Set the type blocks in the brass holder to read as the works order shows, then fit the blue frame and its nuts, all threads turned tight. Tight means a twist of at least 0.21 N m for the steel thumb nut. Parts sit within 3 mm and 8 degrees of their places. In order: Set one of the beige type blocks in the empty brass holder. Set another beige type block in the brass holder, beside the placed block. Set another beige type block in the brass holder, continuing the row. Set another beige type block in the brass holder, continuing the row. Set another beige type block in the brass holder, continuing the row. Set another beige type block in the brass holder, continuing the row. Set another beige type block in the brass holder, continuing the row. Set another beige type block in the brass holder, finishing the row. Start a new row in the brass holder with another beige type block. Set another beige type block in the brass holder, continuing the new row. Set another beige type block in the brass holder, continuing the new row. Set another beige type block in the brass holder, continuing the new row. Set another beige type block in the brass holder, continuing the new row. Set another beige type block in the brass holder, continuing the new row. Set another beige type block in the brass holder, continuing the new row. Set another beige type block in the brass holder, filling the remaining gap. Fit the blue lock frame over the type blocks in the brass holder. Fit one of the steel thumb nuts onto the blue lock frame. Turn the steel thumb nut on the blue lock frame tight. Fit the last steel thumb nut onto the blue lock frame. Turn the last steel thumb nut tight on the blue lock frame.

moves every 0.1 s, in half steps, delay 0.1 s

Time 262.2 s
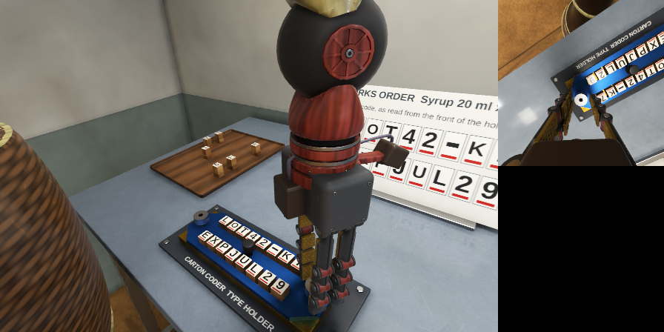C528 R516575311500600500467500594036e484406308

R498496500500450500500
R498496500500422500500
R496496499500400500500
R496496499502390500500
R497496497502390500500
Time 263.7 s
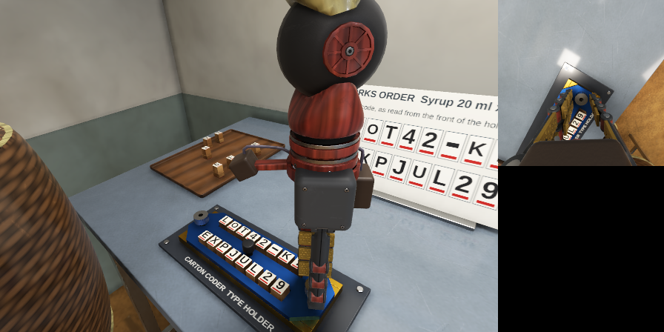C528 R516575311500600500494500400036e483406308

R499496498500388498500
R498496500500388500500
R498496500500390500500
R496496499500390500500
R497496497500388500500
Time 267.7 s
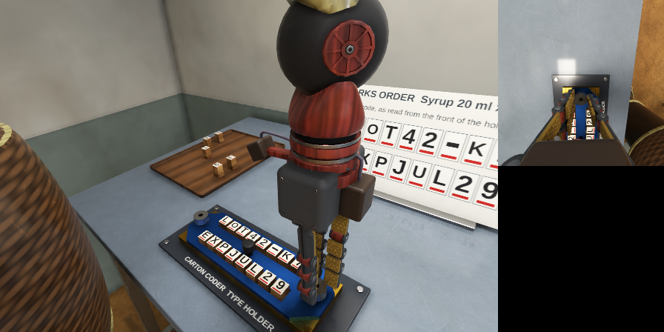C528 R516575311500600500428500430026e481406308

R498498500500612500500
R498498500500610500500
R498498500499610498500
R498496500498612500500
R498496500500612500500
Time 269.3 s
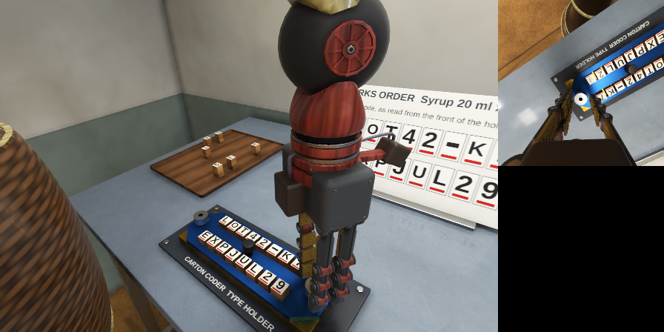C528 R516575311500600500468500595036e481407308

R498498500500450498500
R496496499500422500500
R497496497500400500500
R499498498500392500500
R498498500500390500500
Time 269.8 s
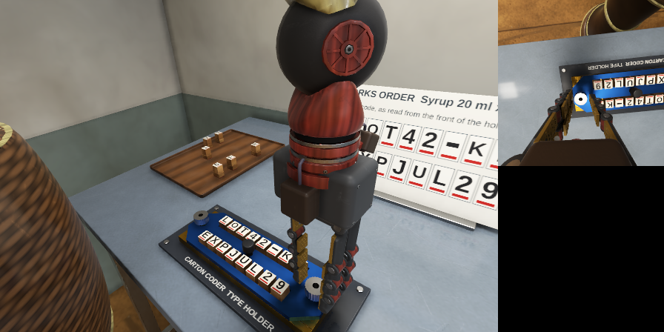C528 R516575311500600500430500572036e481407308

R496496499500388500500
R496496499500388500500
R496496499502390500500
R499496498502390500500
R499498498500390500500
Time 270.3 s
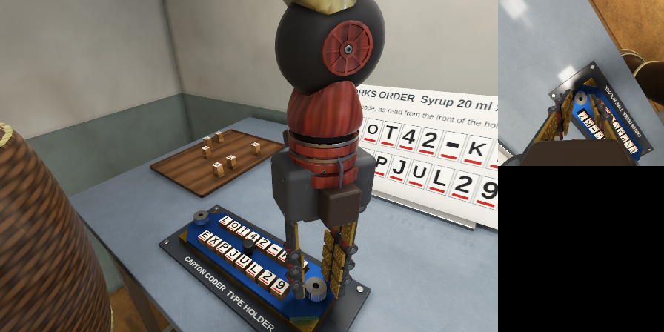C528 R516575311500600500403500476036e480407308

R498498500500388500500
R498496500500388500500
R499496498500390500500
R499496498502390500500
R498496500502388500500
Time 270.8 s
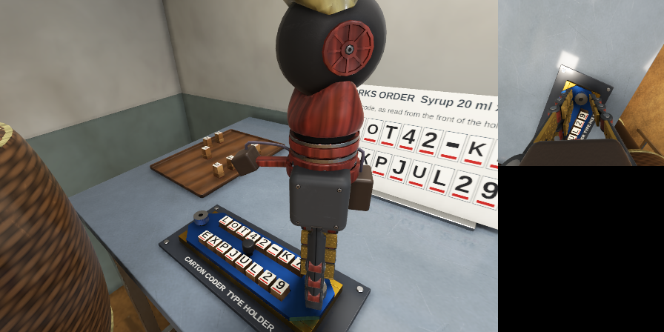C528 R516575311500600500482500402036e480407308

R498496500500388500500
R496496499500390500500
R498496500500390500500
R499498498500390498500
R499498498502388499500
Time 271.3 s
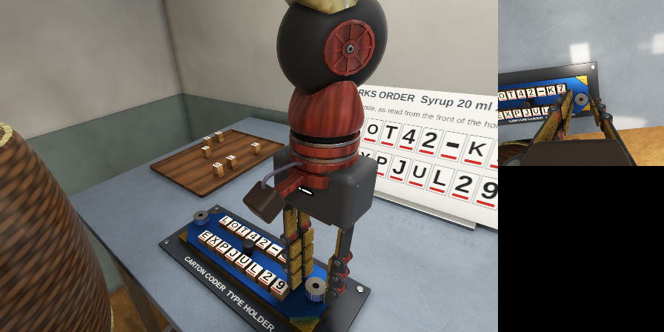C528 R516575311500600500576500435036e480407308

R496496499502388500500
R498496500500390500500
R498496500500390500500
R496498499500388500500
R496498499500388500500
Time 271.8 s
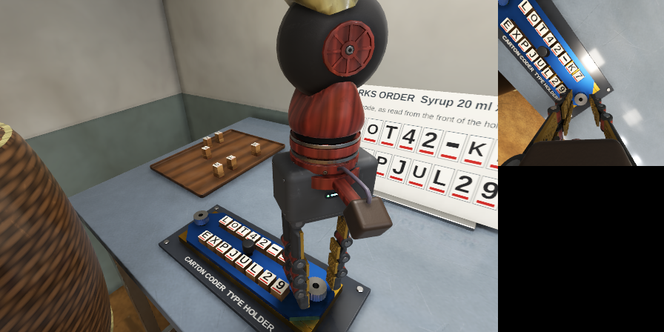C528 R516575311500600500594500533036e480407308

R496496499500390500500
R496496499500394500464
R497498497502418500500
R499498498502448500500
R499496498500474500500
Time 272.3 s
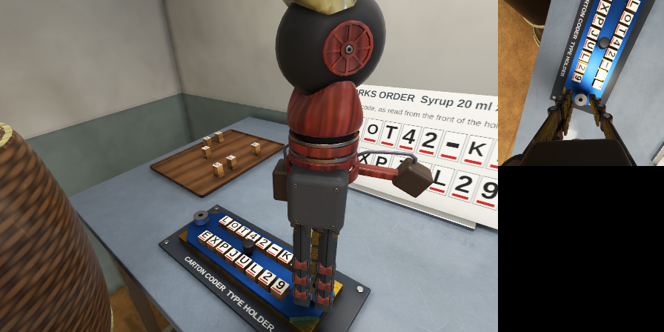C528 R515575311500600500527500596035e480407308

hold
R496496499
hold
hold
hold
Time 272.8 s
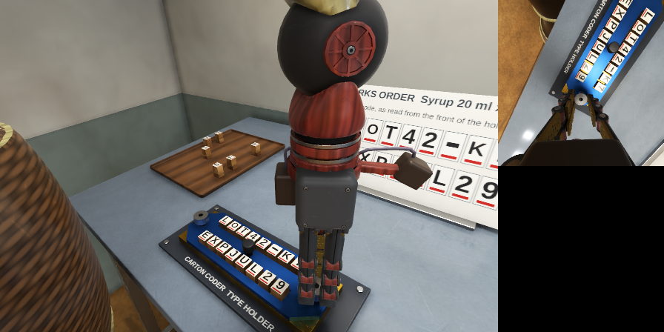C528 R516575311500600500516500599026e480407308

R496496499500524500500
R496496499500550500500
R496496499500578500500
R496496499500600500500
R496496499500610500500
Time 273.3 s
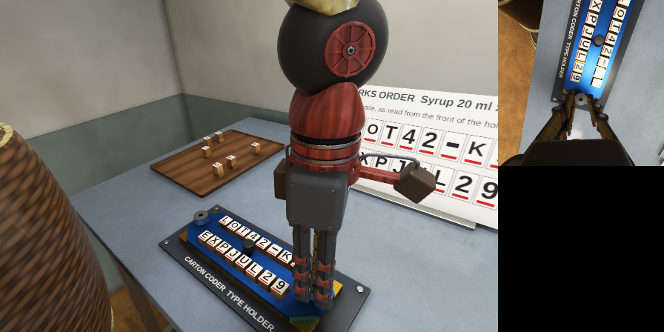C528 R516575311500600500549500587026e480407308

R496496499498612500500
R496496499498612500500
R496496499500610500500
R496496499500610500500
R496496499500612500500
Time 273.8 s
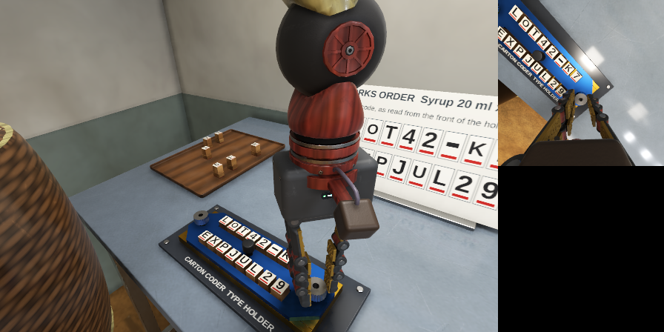C528 R516575311500600500600500503026e479407308

R496496499500612500500
R496496499500612500500
R496496499500612500500
R496496499500612500500
R496496499500612500500
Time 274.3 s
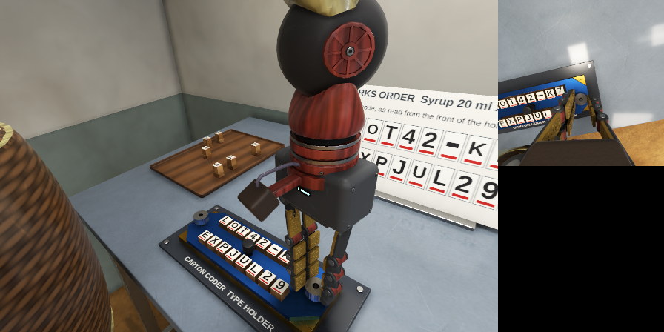C528 R516575311500600500552500415026e479407308

R498496500498612500500
R498496500498612500500
R498496500500610500500
R498496500500610500500
R498496500500612500500
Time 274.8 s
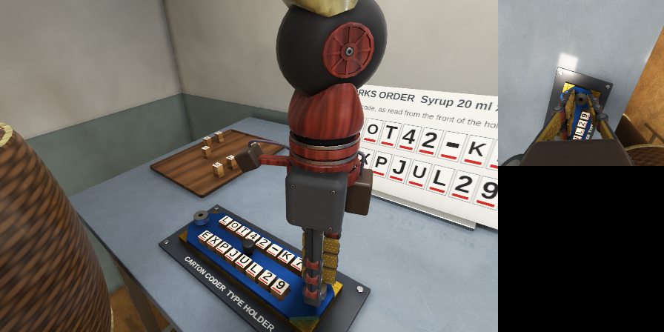C528 R516575311500600500452500412026e479407308

R498496500500612500500
R498496500498612500500
R498496500498612500500
R498496500500612500500
R498496500500610500500
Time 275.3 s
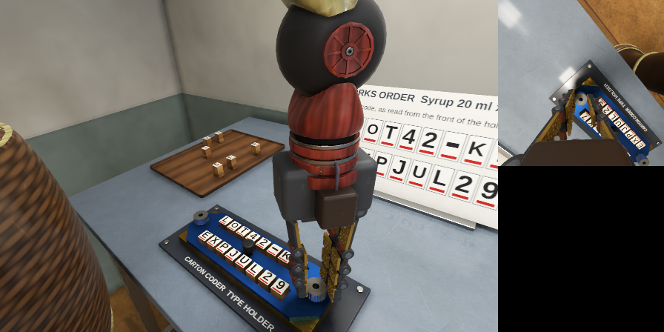C528 R516575311500600499400500497026e479408308

R496496499500610500500
R496496499500612500500
R496496499500608500510
R496496499498582500500
R496496499498552500500
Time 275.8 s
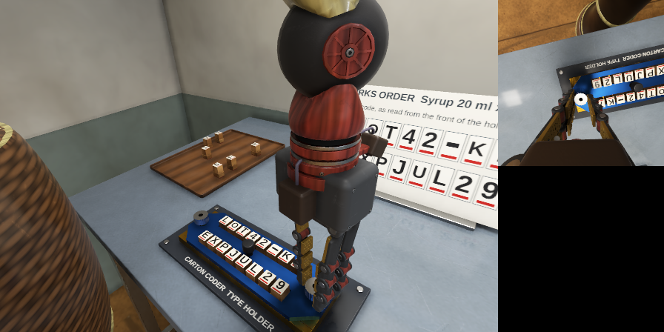C528 R516575311500600500439500579026e479408308

R496496499500526500500
hold
hold
hold
hold
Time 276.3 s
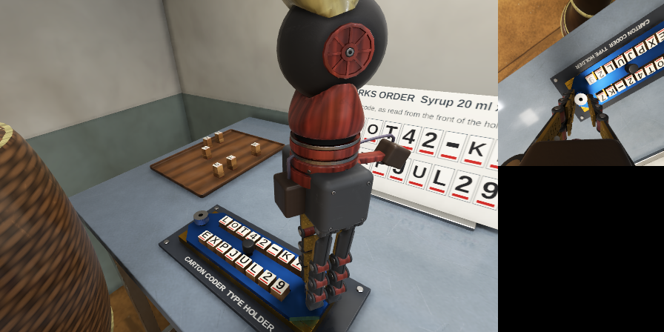C528 R516575311500600500469500595026e479408308

hold
hold
hold
R499498498500478500500
R499498498500450498500
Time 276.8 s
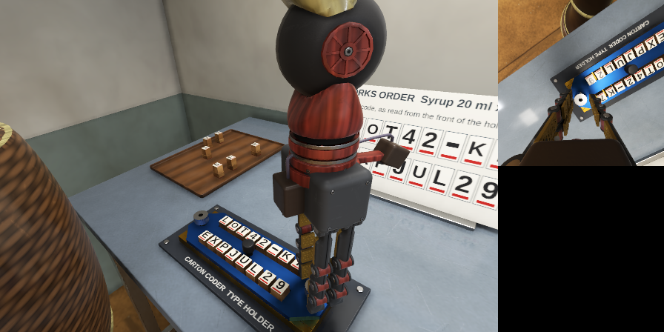C528 R515575311500600500469500595036e479408308

R498496500500422498500
R498496500500400500500
R496496499500390500500
R496498499500388500500
R498496500500388500500
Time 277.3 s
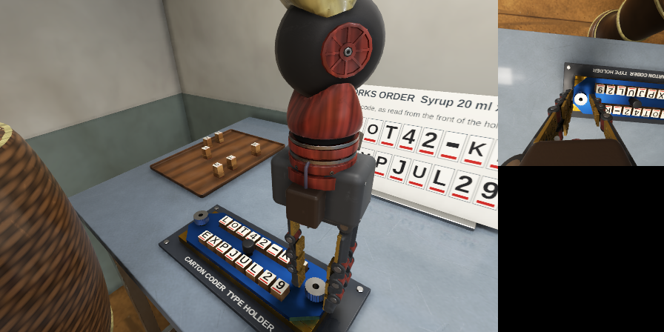C528 R515575311500600500412500548036e479408308

R499496498502388500500
R499496498502390500500
R497498497500390500500
R498496500500388500500
R498496500500388500500
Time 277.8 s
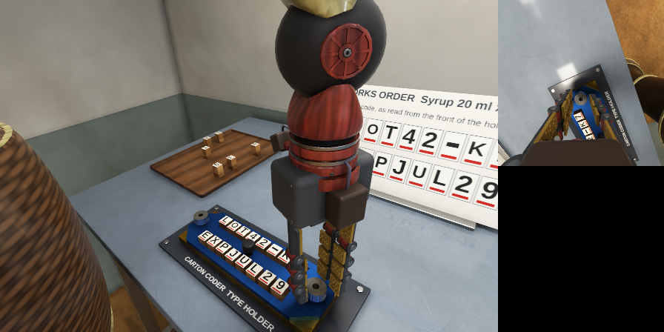C528 R515575311500600500415500448036e479408308

R498496500500388500500
R498498500500388500500
R498496500500388500500
R499496498500390500500
R499496498502390500500
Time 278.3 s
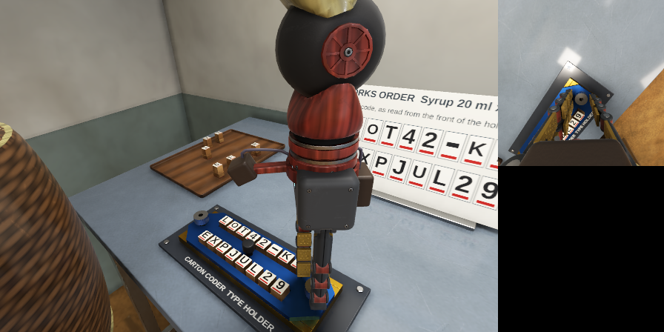C528 R515575311500600500504500400036e478408308

R499498498502388500500
R498498500500388500500
R496496499500388498500
R496496499500388498500
R496496499500390500500
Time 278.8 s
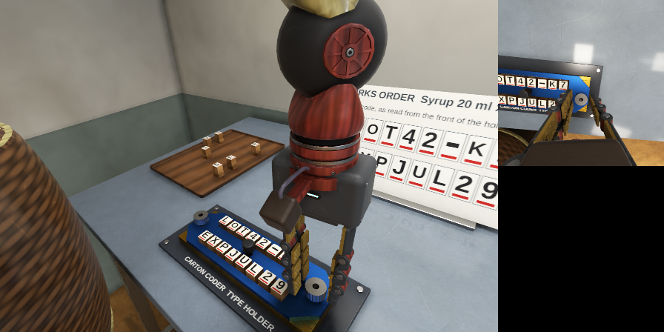C528 R516575311500600500588500453036e478408308

R498496500500390500500
R498496500500388500500
R499498498500388500500
R498498500500388500500
R496496499502388500500
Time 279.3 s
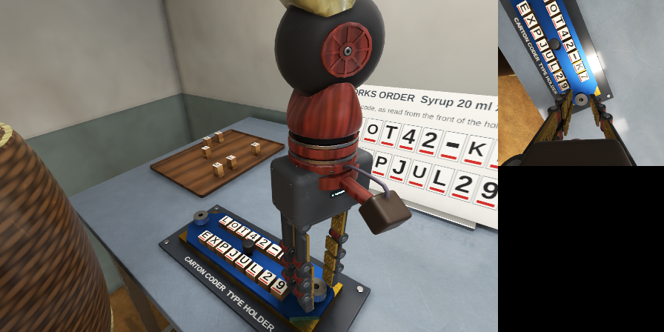C528 R515575311500600500585500553036e478408308

R496496499502394500464
R499496498500418500500
R499496498500446500500
R498496500500474500500
hold
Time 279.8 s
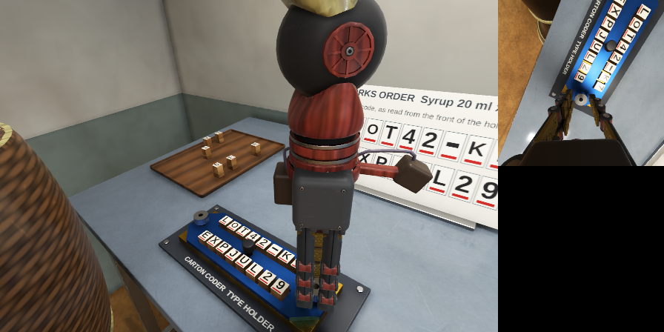C528 R515575311500600500518500598033e478408308

hold
hold
hold
R496498499500524498500
R496498499500550498500
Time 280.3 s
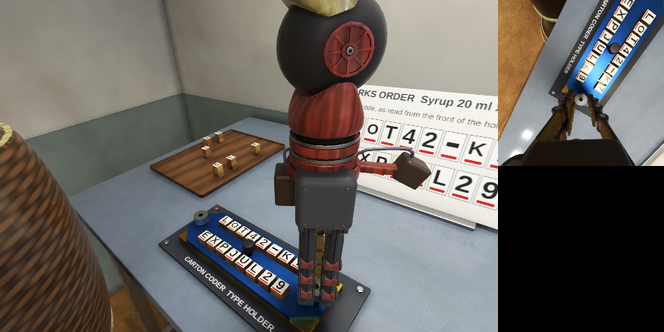C528 R515575311500600500515500599026e478408308

R496498499500578500500
R496498499500600500500
R496498499500610500500
R496498499500610500500
R496498499500612500500
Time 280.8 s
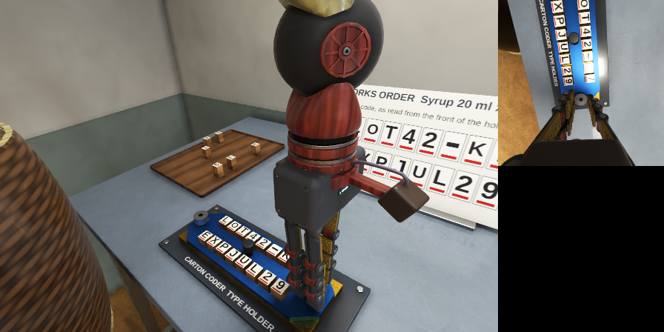C528 R516575311501600500572500570026e478408308

R496498499500612500500
R496498499500612500500
R496498499500612500500
R496498499500612500500
R496498499500610500500
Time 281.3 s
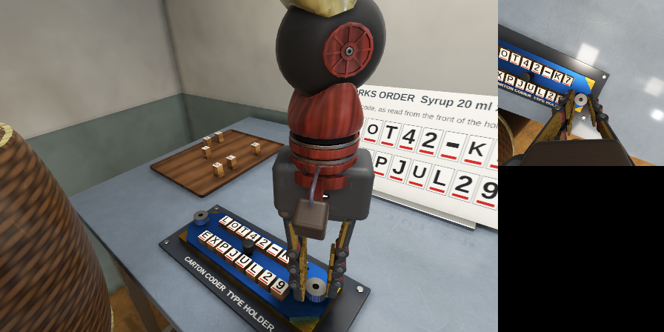C528 R516575311500600500593500462026e478408308

R494498499500610500500
R494498499500612500500
R494498499500612500500
R494498499500612500500
R494498499500612500500
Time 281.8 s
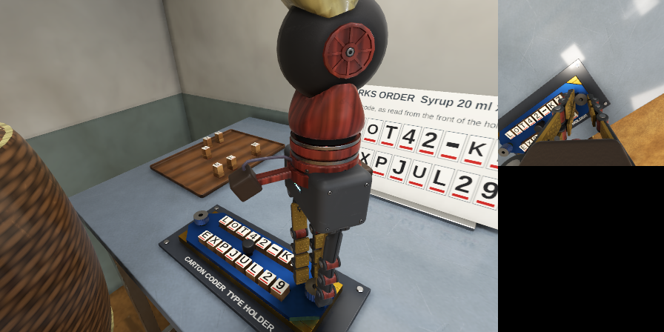C528 R516575311500600500524500403026e477408308

R496498501500612500500
R496498501500612500500
R496498501500612500500
R496498501500612500500
R496498501500612500500
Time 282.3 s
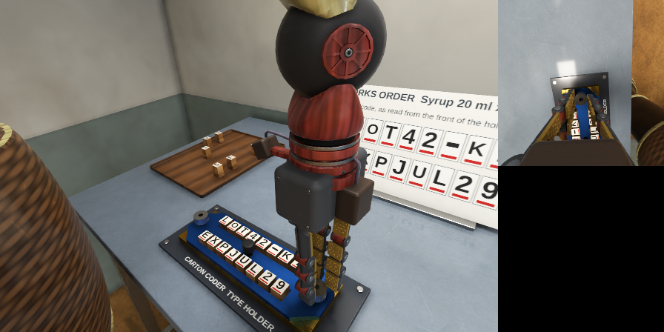C528 R516575311500600500421500439026e477408308

R496498501500612500500
R496498501500610500500
R496498499500610500500
R496498499500612500500
R496498499500612500500
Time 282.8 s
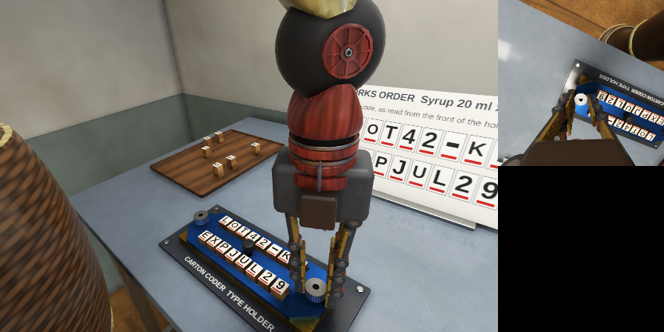C528 R516575311500600500407500537026e477408308

R496498499500608500510
R496498499500582500500
R496498499500552500500
R496498499500526500500
hold
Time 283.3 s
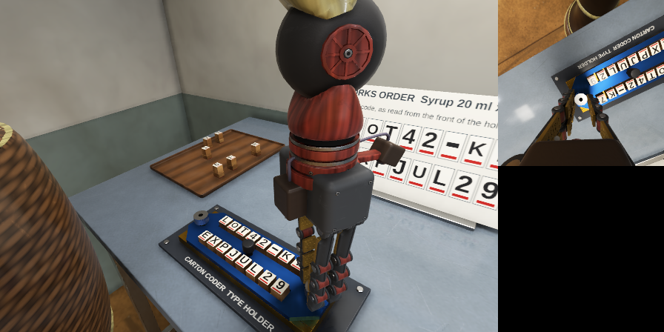C528 R516575311500600500465500594026e477408308

hold
R500496500
hold
hold
hold
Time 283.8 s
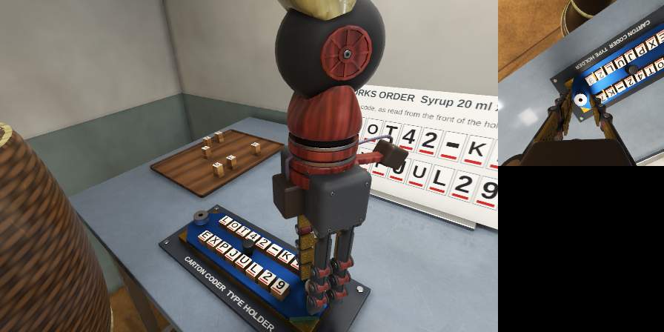C528 R515575311500600500468500595036e477409308

R499496498500478500500
R499496498500450500500
R498496500500422500500
R496496499500400500500
R496496499502392500500
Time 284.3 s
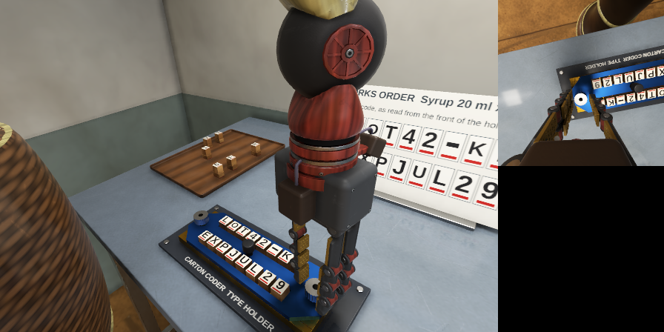C528 R516575311500600500431500572036e477409308

R496498499502390500500
R499498498500388498500
R499496498500388498500
R498496500500388500500
R498496500500388500500
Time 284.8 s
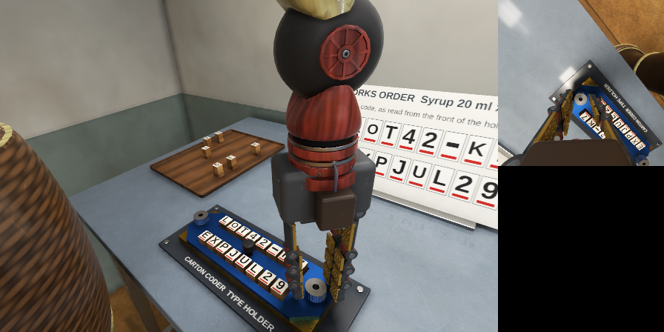C528 R515575311500600500403500476036e477408308

R498498500500390500500
R499498498500390500500
R499496498500388500500
R498496500502388500500
R496496499500388500500
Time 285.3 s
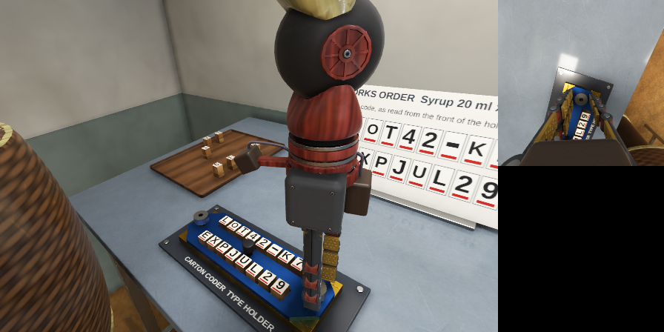C528 R516575311500600500472500404036e477408308

R496496499500390500500
R498496500500390500500
R499498498500388500500
R499498498500388500500
R498496500500388500500
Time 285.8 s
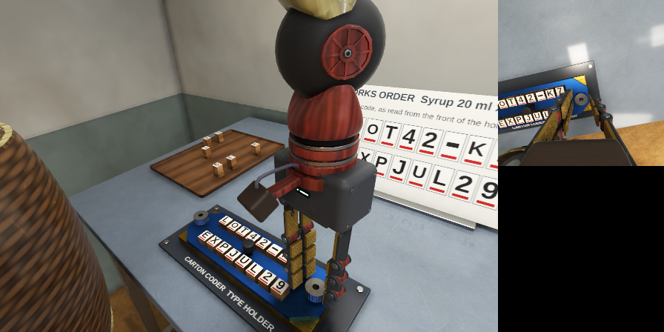C528 R516575311500600500569500428036e477409308

R498496500500390500500
R496498499500390500500
R496498499500388500500
R496496499502388500500
R499496498502388500500
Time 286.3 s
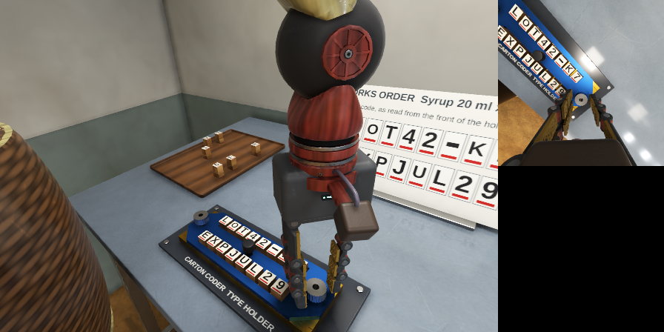C528 R515575311500600500597500524036e477409308

R499496498500390500500
R498496500500390500500
R498496500500394500464
R498498500500418498500
R496498499500446498500
